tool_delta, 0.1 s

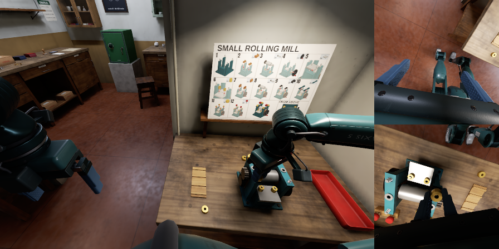R 229 401 249, 0 100 0, -91 0 -42, 22. L -251 287 146, 0 100 -1, 99 0 12, 110. Base. Camera 557, 0 61 79, 100 0 0

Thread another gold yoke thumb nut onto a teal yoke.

R500500503500499500478 L500500500 B500500500
